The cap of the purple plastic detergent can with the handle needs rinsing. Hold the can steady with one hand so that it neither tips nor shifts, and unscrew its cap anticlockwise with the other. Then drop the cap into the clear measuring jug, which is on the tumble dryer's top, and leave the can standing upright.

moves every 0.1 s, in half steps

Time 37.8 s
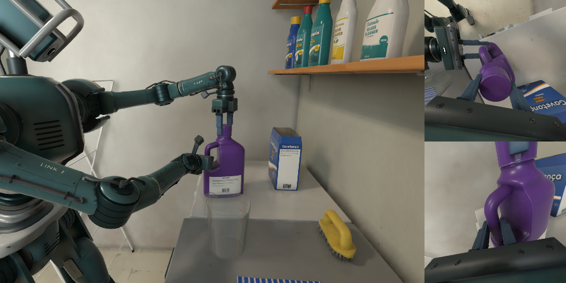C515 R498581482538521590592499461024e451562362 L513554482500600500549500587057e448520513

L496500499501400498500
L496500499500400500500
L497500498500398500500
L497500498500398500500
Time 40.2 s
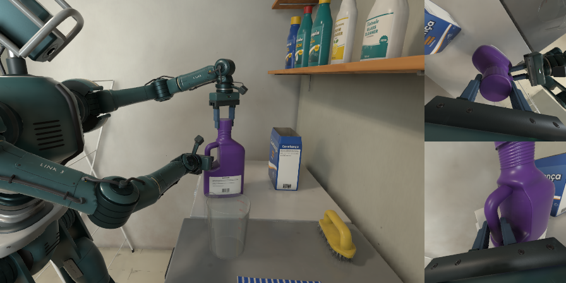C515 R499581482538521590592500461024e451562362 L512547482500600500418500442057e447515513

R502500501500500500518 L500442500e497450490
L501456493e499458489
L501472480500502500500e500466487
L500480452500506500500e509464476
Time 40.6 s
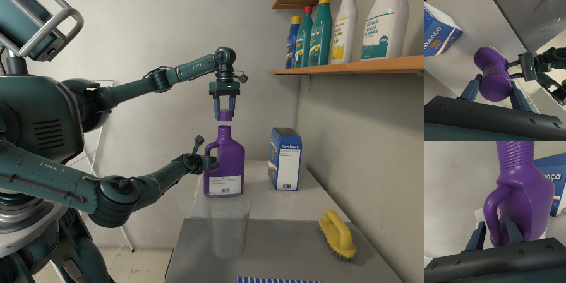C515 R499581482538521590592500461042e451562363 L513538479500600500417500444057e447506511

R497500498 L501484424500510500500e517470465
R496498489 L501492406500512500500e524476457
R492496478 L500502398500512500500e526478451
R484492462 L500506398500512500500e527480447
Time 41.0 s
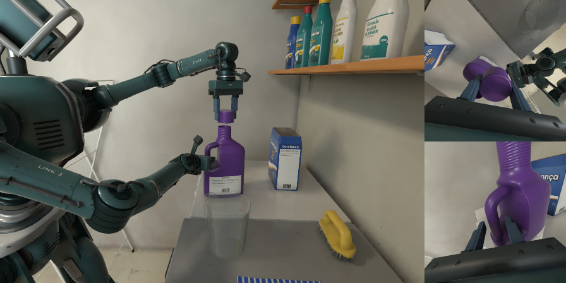C515 R498580480538521590592500461042e451563360 L513537461500600501413500450057e452500502

R474488446 L500510398499512502500e528486443
R467484435 L500516398499512502500e529498441
R458486434 L500522398500514500500
R445488441 L501524399498514499500
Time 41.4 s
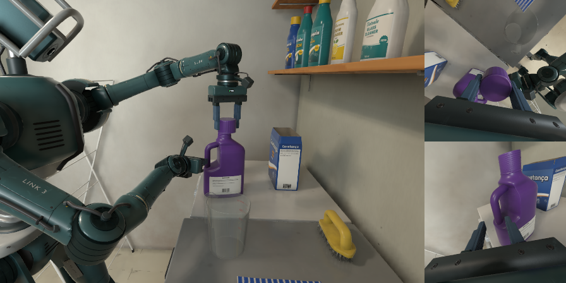C515 R489577465539521590592500461042e449568345 L513541435499600501408500460057e458498488

R435490453 L500528400498512499500
R438494469 L500534403500512500500
R448498482e469532481 L501540406500512500500
R463500491e472530493 L501548409500512500500
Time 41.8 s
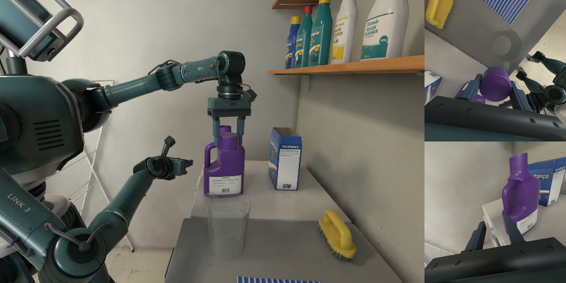C515 R477576459538521590592500461042e443575336 L513549414499600501405499469057e464501473

R478498495e480522499 L500556413498514499500
L501564424498514499500
R497500500 L501570437498512499500
L501568457498508499500
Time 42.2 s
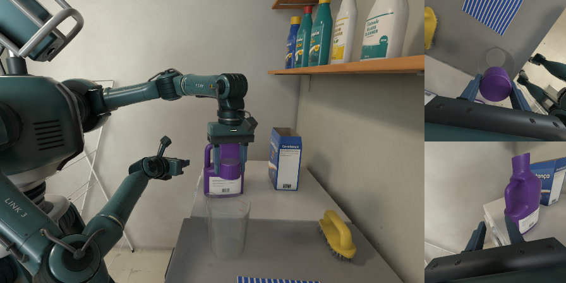C515 R475576458538521590592500461042e440578336 L513564398500600500402500478057e466508459

L500560474500506500500
L500542490
L500526497
L500512500
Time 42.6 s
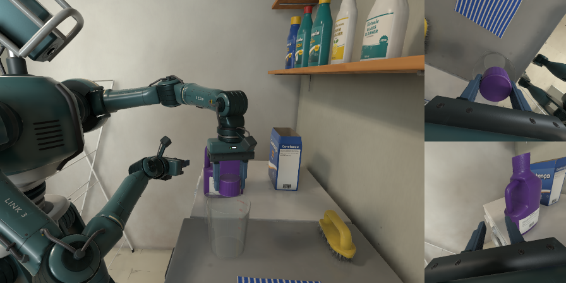C515 R475576458538521590592500461042e440578336 L513572396499600500402500480057e467513456

hold
hold
hold
L497508508
L494518513
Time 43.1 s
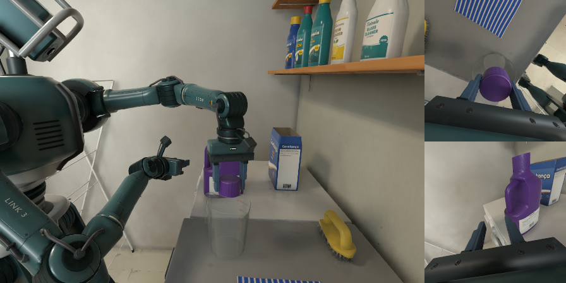C515 R475576458538521590592500461042e440578336 L512573397500600500402500480057e467514457

L496538512
L499554507
L502562501
L500560500
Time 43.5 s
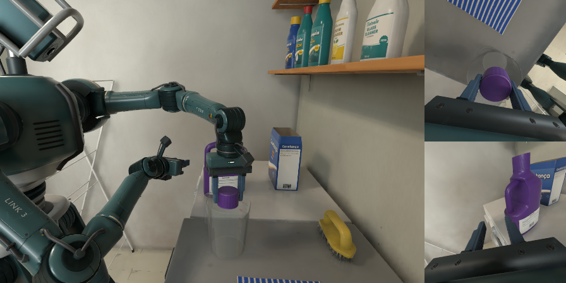C515 R475576458538521590592500461042e440578336 L512583398499600500402499480057e468519459

L500550500
L500540500
L500526500
L500516500500500500510
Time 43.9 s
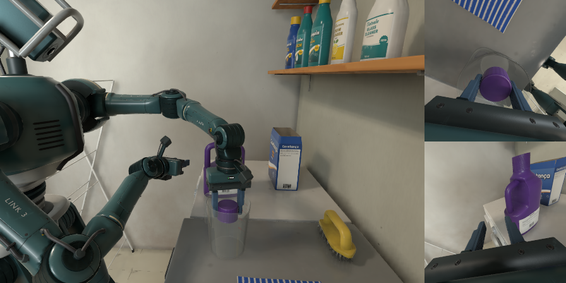C515 R475576458538521590592500461042e440578336 L512592398499600500402500480057e468523458

L500508500500500500508
hold
hold
hold
hold
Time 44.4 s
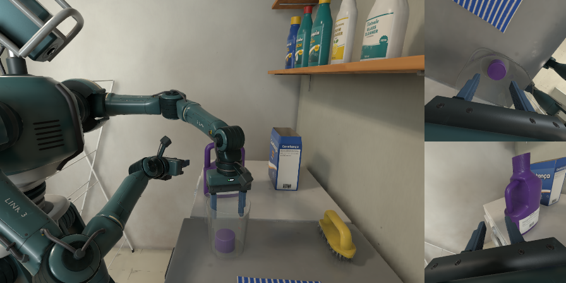C515 R475576458538521590592500461042e440578336 L512593398499600500402499480065e468524458

L500488500
L500474500
L500454500
L500436500
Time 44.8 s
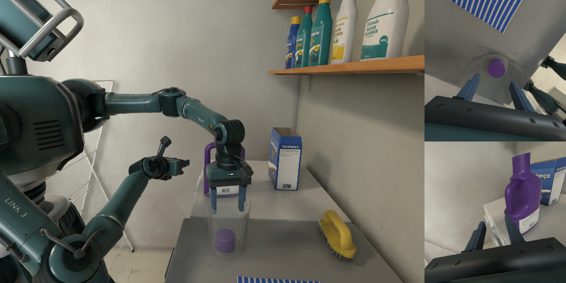C515 R475576458538521590592500461042e440578336 L512589398499600500402500480065e468521458

L500422500
L499416502500504500500
L498420506498524499500
L500426510496546499500
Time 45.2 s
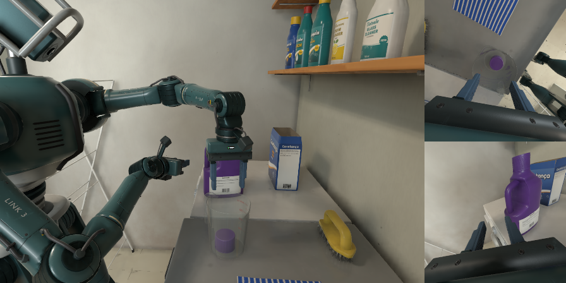C515 R475576458538521590592500461042e440578336 L512572399500600500401500483065e467512460

L499436514493564502500
L498442519493574502510
L497448523493576502500
L496450528492576504500
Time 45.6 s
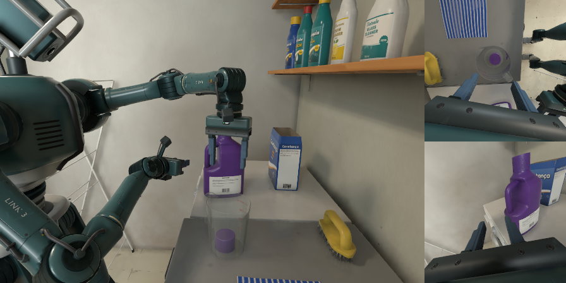C515 R475576458538521590592500461042e440578336 L511557403498600495408500539075e466508465

L495454535493576505500
L496456540495576506500
L495460542495578506500
L494464546495578506500
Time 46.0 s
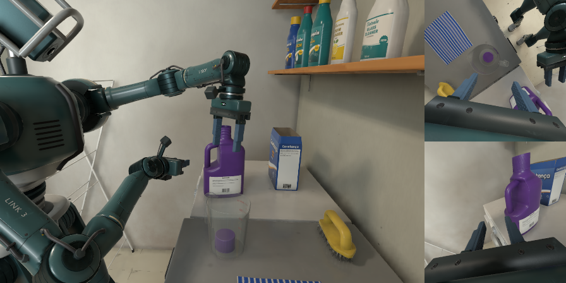C515 R475576458538521590592500461042e440578336 L510547411490599493444500583075e466506469

L493468551497576508500
L493472553499576507500e494478511
L495476555501576508500e487460507
L495478557501576508500e484454508
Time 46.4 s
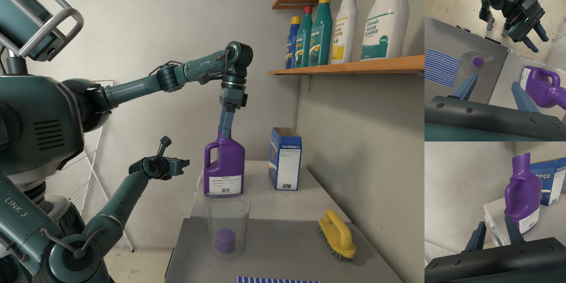C515 R475576458538521590592500461042e440578336 L509541423482598500499500600075e464501472

L496480560501578508500e483456509
L497482562504578508500e480456509
L497486562504576508500e480460512
L497488562505576507500e479464517
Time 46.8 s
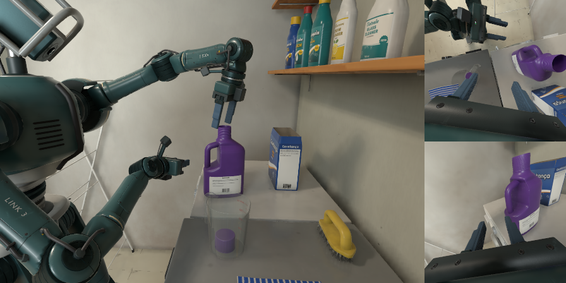C515 R475576458538521590592500461042e440578336 L508537436480597513554500584075e460492474

L499490563505578507500e479472524
L500492564506578505500e481482534
L500494564508576503500
L500496564509576505500
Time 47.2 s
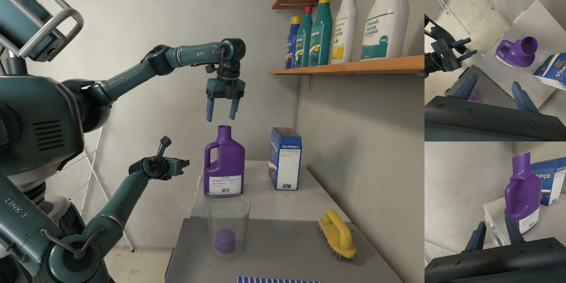C515 R475576458538521590592500461042e440578336 L508535450489596527592500540075e455487482

L502498562508576503500
L503500561507576501500
L504500559508576499500
L504502557508576499500e463502565
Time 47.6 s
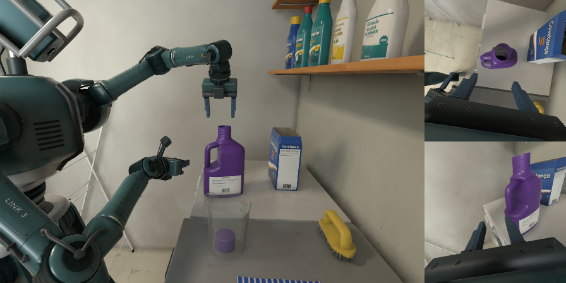C515 R475576458538521590592500461042e440578336 L508535464507593535599500483075e449487495

L505504555508576499500e458506569
L503506554507572498500e457514568
L502506545505560497500
L501506534504548498500
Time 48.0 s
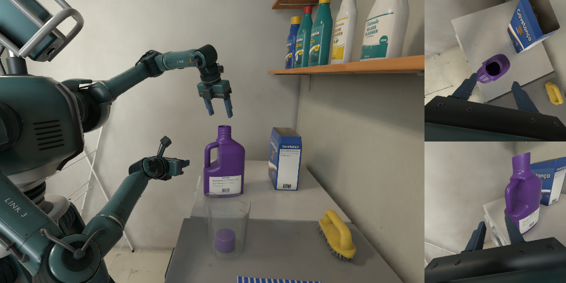C515 R475576458538521590592500461042e440578336 L509536474525592532579500439075e440490510

L501504521504534498500e480524535
L503502512501520498500
L501502506500508500500
hold
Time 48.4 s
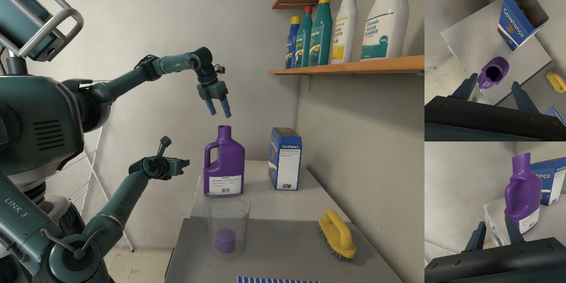C515 R475576459538521590592500461042e440578336 L509537479533591527564500423075e437494515

L500500500
L500500500500500500500
L500502500
L502510501
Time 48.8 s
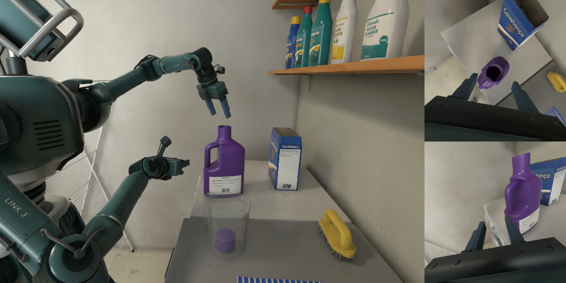C515 R475576458538521590592500461042e440578336 L509537479533591527563500423075e437494515

L503522502
L507542508
L511554512
L514556514
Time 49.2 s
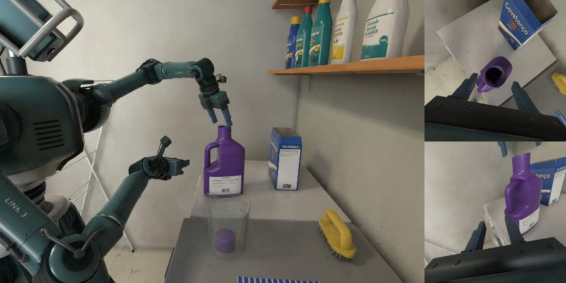C515 R475576459538521590592500461042e440578336 L511546480532591527564500423075e438497516

L516548512
L514538511
L511530509
L508520506
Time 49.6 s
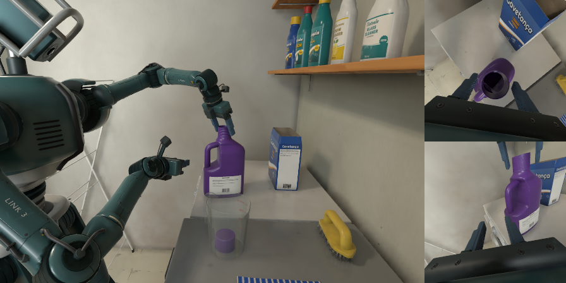C515 R475576458538521590592500461042e440578336 L514555483532591527564500423075e439501517

L505512504
L502504501
hold
L500500500500500500460
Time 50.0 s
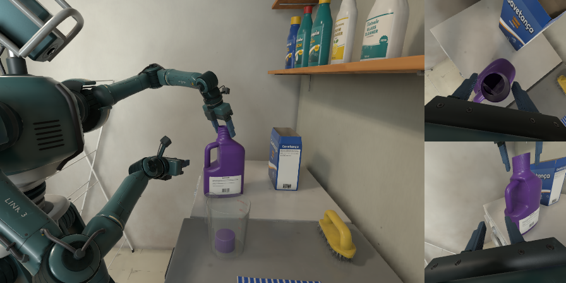C515 R475576458538521590592500461042e440578336 L514556483532591527564500423074e439501517

L500500500500500500460
L500500500500500500460
L500500500500500500460
L500500500500500500460
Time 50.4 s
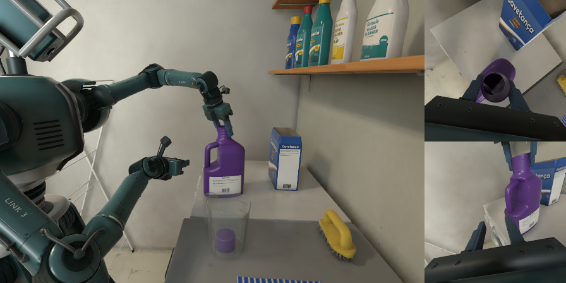C515 R475576458538521590592500461042e440578336 L514556483532591527564500423052e439502517

L501500498500500500490
L501500498500500500490
L501500498500500500490
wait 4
L501494498
L502488501
L504482518
L506476538500502500500
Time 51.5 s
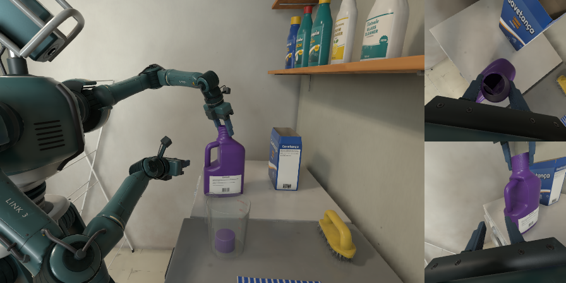C515 R475576458538521590592500461042e440578336 L515555484532591526563500423052e438502518

L508474560e475496519
L511474573504502495500
L511474573502504494500
L507468572500504497500
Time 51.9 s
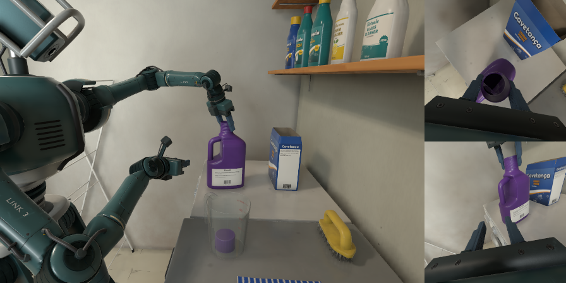C515 R475576459538521590592500461042e440578336 L518554502533591526561501421052e433504522

L508470573498504499500
L510476574
L511486573501502496500
L510486574502504497500
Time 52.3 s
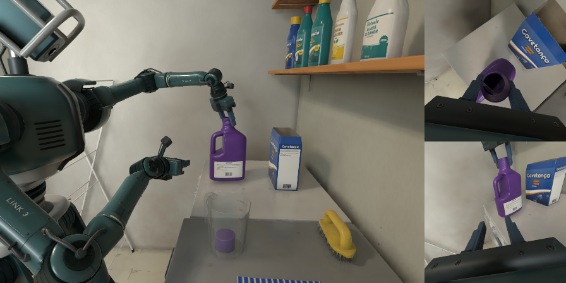C515 R475576459538521590592500461042e440578336 L520553519533591525559500419052e429506526

L508486573501504498500
L508484573501504498500
L510484571500504497500e499502502
L510484571e500502500
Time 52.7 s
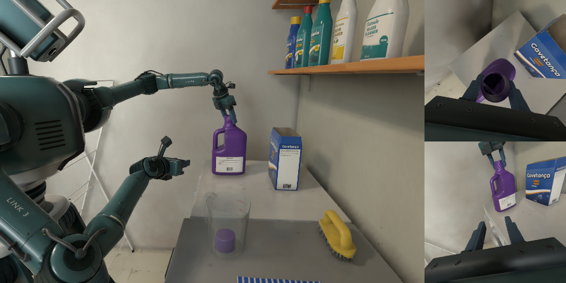C515 R475576459538521590592500461042e440578336 L523553537534591523556500417052e429508527

L508486573502502497500e508500496
L508490570501504498500e513502493
L506496548e512504494
L502500520e504504498
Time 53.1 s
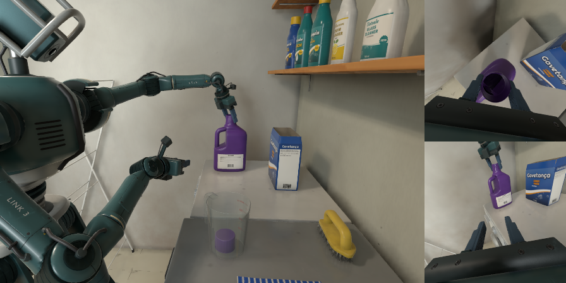C515 R475576459538521590592500461042e440578336 L525555551535591524555501416052e431510525

L499496502e503500500
L497494495
L497494495
hold
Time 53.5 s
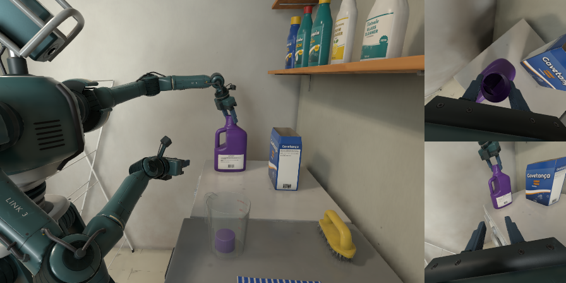C515 R475576459538521590592500461042e440578336 L525556551535591524555501416052e431510525

hold
L497486498500500500500
hold
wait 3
L495484496
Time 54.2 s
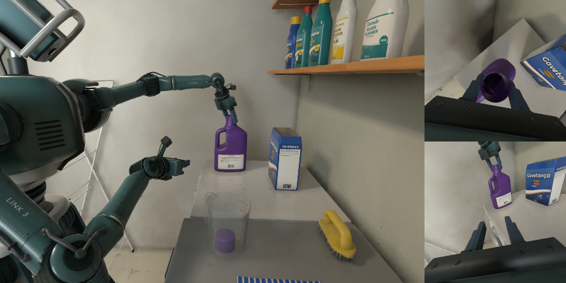C515 R475576459538521590592500461042e440578336 L525556551535591524555500416052e431510525

hold
hold
hold
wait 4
L497496498500500500518
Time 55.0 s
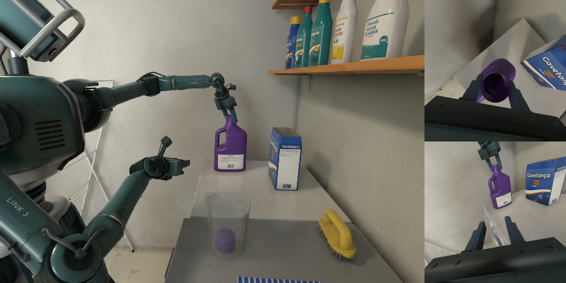C515 R475576459538521590592500461042e440578336 L525556551535591523555501416052e431510525

hold
hold
hold
hold
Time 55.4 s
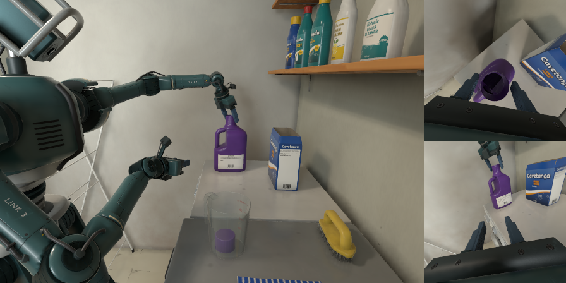C515 R475576459538521590592500461042e440578336 L525555551535591523555500416070e431510525

L495500496500500500500
L494494495
L489478491
L482460488
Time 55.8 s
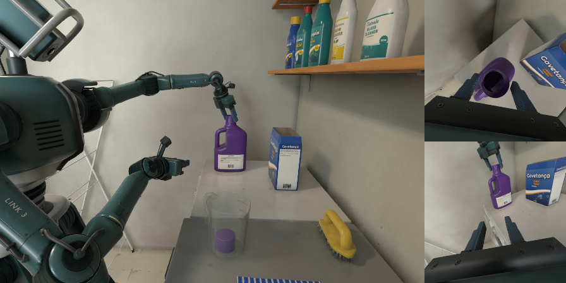C515 R475576459538521590592500461042e440578336 L524553550535591523555500416070e430510526

L469446478
L454446471
L445456464
L439466462
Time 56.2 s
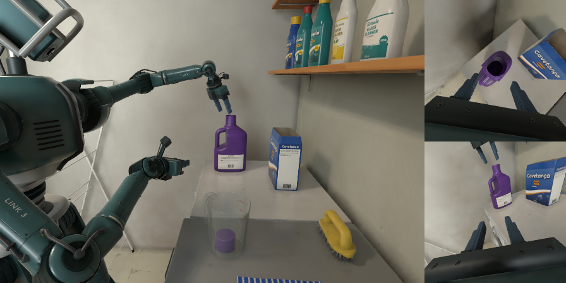C515 R475576458538521590592500461042e440578336 L515542543536590523555500416070e421508530

L443476462
L454484468
L466492478
L480496487
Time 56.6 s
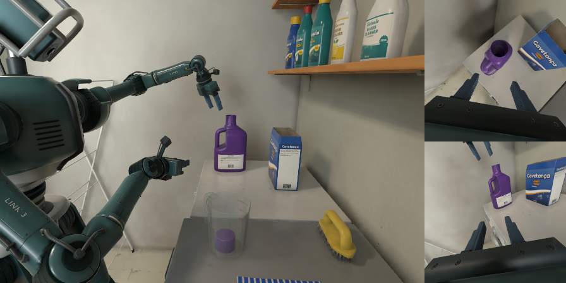C515 R475576458538521590592500461042e440578336 L504538537536590524555500416070e414511534

L491498493
L497498498
hold
L500500500
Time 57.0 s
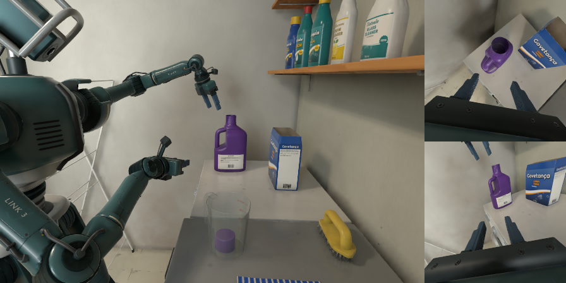C515 R475576458538521590592500461042e440578336 L503537536535591523555500416070e413511534

hold
hold
hold
hold
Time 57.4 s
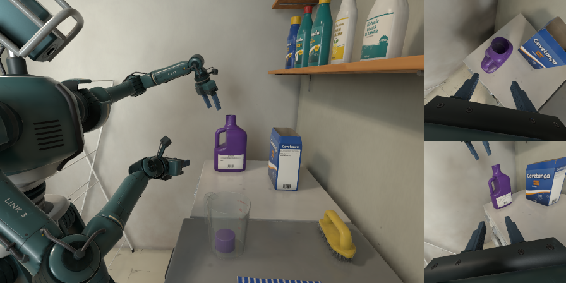C515 R475576458538521590592500461042e440578336 L503537536535591523555500416070e413511534

hold
hold
hold
hold
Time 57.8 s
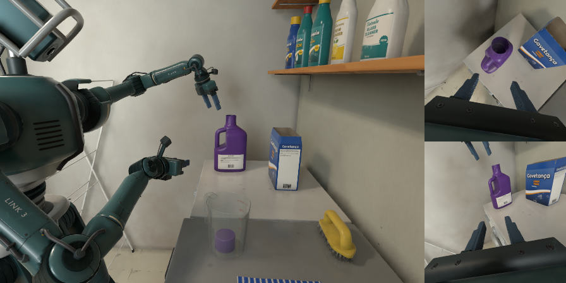C515 R475576458538521590592500461042e440578336 L503537536535591523555500416070e413511534

done
